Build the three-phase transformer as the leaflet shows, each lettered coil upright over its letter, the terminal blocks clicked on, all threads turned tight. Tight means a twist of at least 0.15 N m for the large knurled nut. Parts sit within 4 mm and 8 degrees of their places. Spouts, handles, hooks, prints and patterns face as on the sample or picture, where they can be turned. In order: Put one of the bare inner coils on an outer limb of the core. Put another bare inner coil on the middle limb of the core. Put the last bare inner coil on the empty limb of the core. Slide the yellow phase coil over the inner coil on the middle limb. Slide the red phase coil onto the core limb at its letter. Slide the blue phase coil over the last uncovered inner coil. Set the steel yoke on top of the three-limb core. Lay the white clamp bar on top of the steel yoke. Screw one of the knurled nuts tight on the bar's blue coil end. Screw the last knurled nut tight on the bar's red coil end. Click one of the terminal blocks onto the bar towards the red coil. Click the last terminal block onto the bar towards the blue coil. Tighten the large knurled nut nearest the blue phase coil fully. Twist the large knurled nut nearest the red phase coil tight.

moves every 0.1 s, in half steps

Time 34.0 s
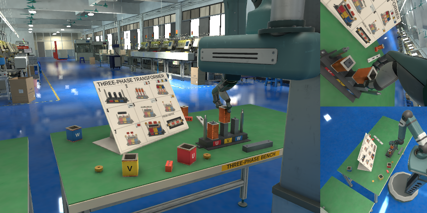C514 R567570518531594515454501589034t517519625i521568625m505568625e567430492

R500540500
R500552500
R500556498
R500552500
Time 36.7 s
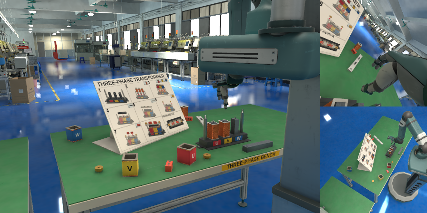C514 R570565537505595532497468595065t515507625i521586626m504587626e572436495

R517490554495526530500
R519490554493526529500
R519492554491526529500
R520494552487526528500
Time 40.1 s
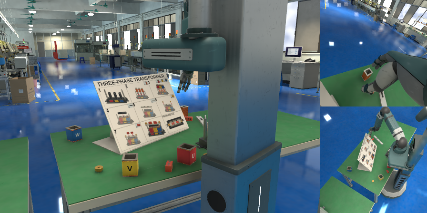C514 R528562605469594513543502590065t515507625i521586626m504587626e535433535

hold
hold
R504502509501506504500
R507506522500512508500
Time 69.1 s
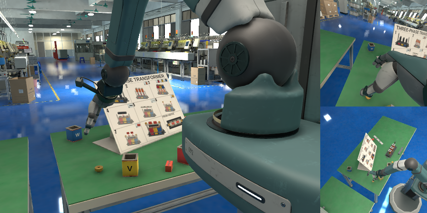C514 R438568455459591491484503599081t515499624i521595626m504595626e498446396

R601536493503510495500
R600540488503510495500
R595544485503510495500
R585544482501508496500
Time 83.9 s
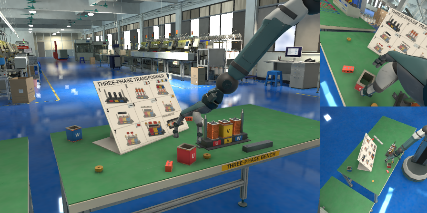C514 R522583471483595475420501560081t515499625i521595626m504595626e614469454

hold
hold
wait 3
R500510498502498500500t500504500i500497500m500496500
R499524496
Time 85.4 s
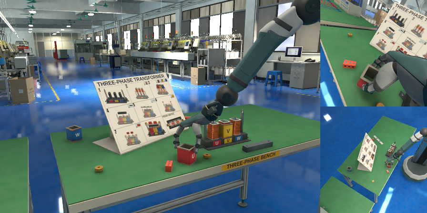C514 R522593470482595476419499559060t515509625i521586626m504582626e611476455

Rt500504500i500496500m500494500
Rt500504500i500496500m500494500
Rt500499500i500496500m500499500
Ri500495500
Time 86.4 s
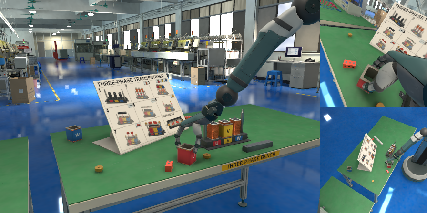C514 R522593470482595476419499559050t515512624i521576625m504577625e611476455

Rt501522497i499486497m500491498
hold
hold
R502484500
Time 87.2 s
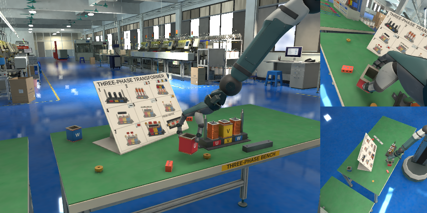C514 R524581472478595478420495559050t515512624i521576625m504576625e615468454

R536404522505504520500
R538414520506504518500
R533428517504504516500
R524448510503504511500
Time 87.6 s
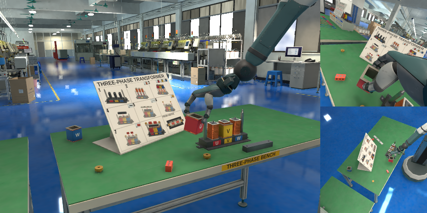C514 R530566475467592482423484561050t515512624i521576625m504576625e624454454

R516464508502502509500
R509482504
hold
R500498498500500500500
hold
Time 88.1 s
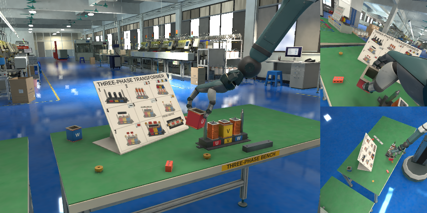C514 R532561477463591483424480562050t515512624i521576625m504576625e627451454

B501500499
B508500490
B520500473
R498500501 B535499454
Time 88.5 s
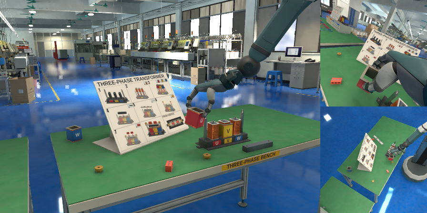C514 R531561478462591484425480563050t515512624i521576625m504576625e625451454

B545498440
R498500501 B550497434
B548497435
B542498445
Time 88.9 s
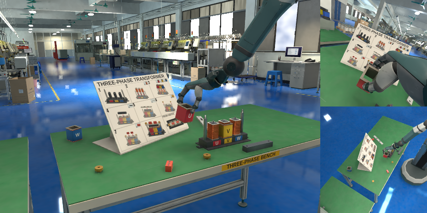C514 R523562499460591491439480576050t515512624i521576625m504576625e612451457

B531499460
B517499479
R504496499
R504496499
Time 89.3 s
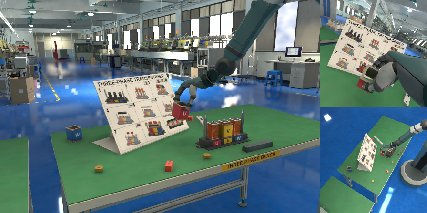C514 R520562508460591494445481581050t515512624i521576625m504576625e606451459

hold
hold
hold
hold
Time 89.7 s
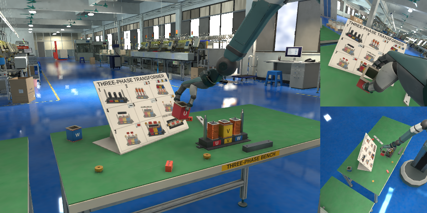C514 R520562507460591494444480581050t515512624i521576625m504576625e606451459

R506480501
R514464503499502498500
R541452510496506493500
R568452515494508490500
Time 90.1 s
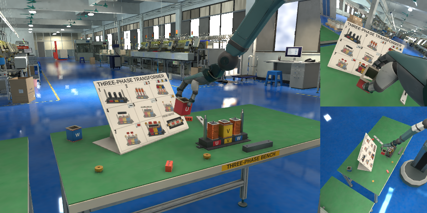C514 R524556508461592494445483582050t515512624i521576625m504576625e610447458

R588460518493512488500
R599474517491512485500
R602494514490512483500
R596514510489512485500
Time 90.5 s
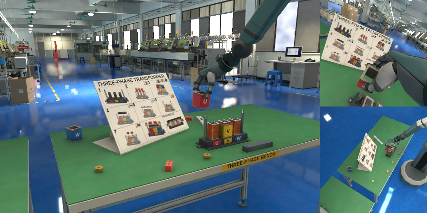C514 R543551511469595491451492587050t515512624i521576625m504576625e621438455

R571542506492510490500
R540562504496506493500
R518560503497502495500
R508540502
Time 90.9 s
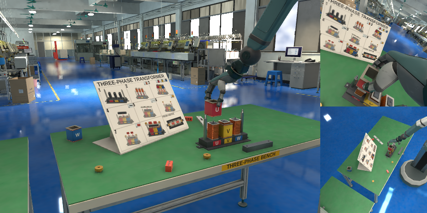C514 R553562512474596488455499589050t515512624i521576625m504576625e620440459

R504516501
R502504500t500522497i500487498
hold
hold
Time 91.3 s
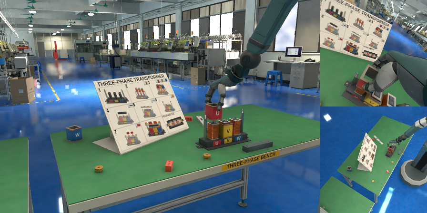C514 R554564512474596488455499589050t514512624i521576625m504576625e619442460

hold
hold
hold
R500508498498500500500
R500520498496502499500
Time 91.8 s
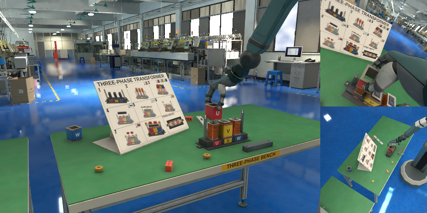C514 R554565512474596488455499589050t513512624i521576625m504576625e619442461

R500526498
R502524500t503522497i500488498
R502522500
R502526500
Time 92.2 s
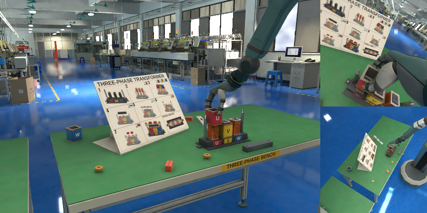C514 R554570512475596487456500590050t514512624i521576625m504576625e616445463

R500540498
R500552500
R500556500
R500552500
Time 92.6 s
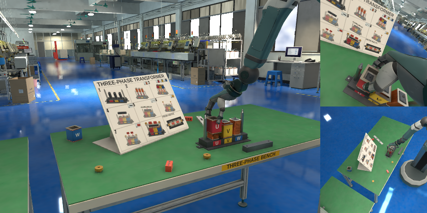C514 R554578512475596487456500590050t514512625i521576625m504576625e612451467

R500538498
R500522498
hold
hold
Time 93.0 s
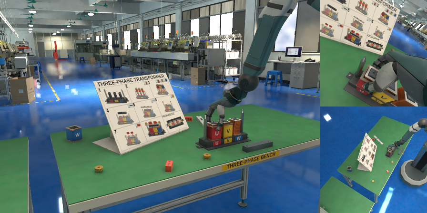C514 R554586511475596487456500590050t514512625i521576625m504576625e609456470

R500498500
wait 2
Rt501511499i500494499m500496499
Rt499500500i500499500m500499500
Rt500498500i500502500m500502500
R500492500t500496500i500504500m500504500
R502476500t501491500i500513500m500512500
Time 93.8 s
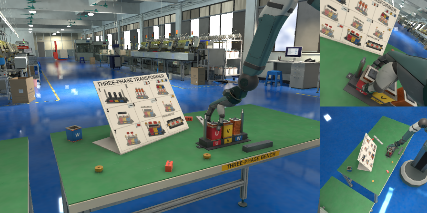C514 R554585511475596487456500590057t514508625i521579625m504580625e609455470

R501456496500498500500t501485499i500517500m500517500
R494432484502496500500t501491500m500513500
R488412466504492501500t500497500
R481404452505488503500i500501500
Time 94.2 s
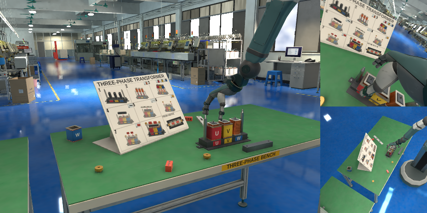C514 R553573508474596488453499588082t515497624i521595625m504594626e614446463

R478406439505486503500
R477412428507482506500t500501500
R476420417507480506500
R476434407508478508500
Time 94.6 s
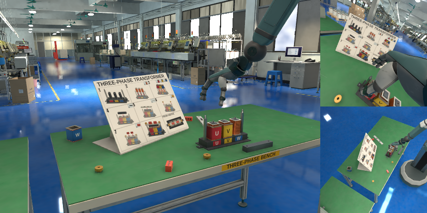C514 R548553493472595489442492581081t515499625i521594626m504594626e623435450

R478450399508476508500
R481466398508476508500
R485480405506478508500
R490492425504484507500
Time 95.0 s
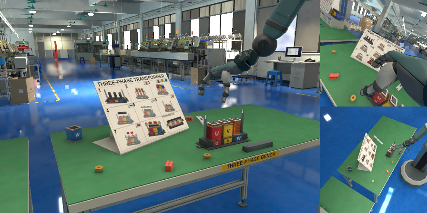C514 R545546476468594490431484571081t515499625i521594626m504594626e628430440

R494498449503490505500
R497500472500494502500
hold
hold
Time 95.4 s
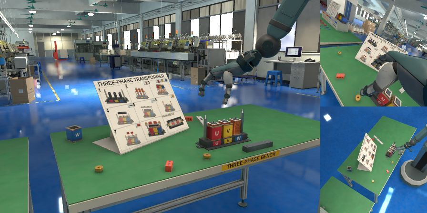C514 R544546469467594490428482567081t515499625i521594626m504594626e628429438

hold
hold
B504500495
B511500487
B521500478
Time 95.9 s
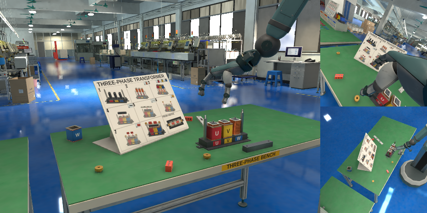C514 R544546472466594490430482569081t515499625i521594626m504594626e627429438

R496502501500500500500 B530499473
B538499466
B544499458
B551499450
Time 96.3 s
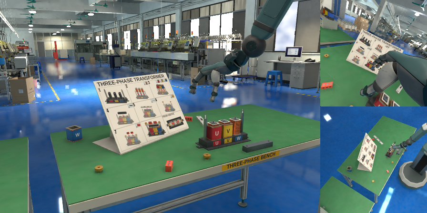C514 R535546482466594494438482576081t515499625i521594626m504594626e614429439

B557498441
B563497433
R500500502 B567497427
B570496424
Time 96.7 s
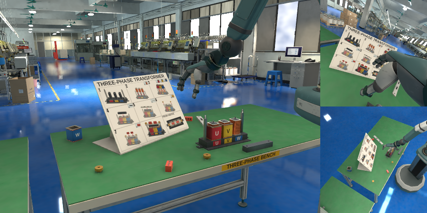C514 R525546498465594500451482585081t515499625i521594626m504594626e593429444

R501500502500500500500 B572496419
B574495416
B575495416
B574495416
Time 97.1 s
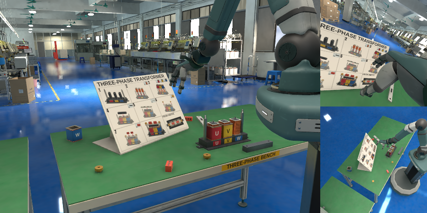C514 R515546526466594509475482595081t515499625i521594626m504594626e569429455

B572495419
B569495421
B566495426
B561496432
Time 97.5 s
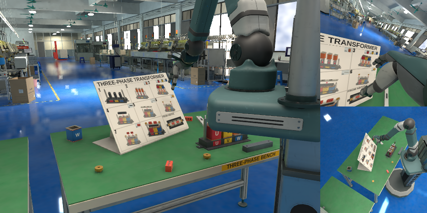C514 R513546552469594516497482598081t515499625i521594626m504594626e550429470

R500500500 B555497439
B548497446
B542498453
B534498462
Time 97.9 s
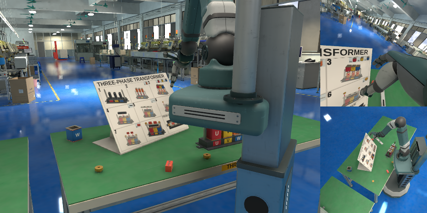C514 R514546571472594521513482597080t515499625i521594626m504594626e538429484

B526499472
B517499481
R500498498 B509499492
hold
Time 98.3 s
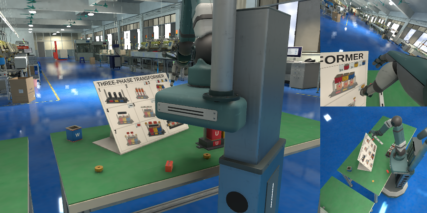C514 R515546578473594522519482597080t515499625i521594626m504594626e534429490

hold
R500500498
hold
hold
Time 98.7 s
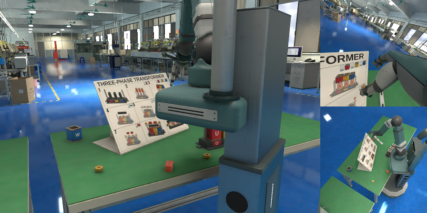C514 R515546578473594523519482597080t515499625i521594626m504594626e534429490

hold
hold
hold
hold
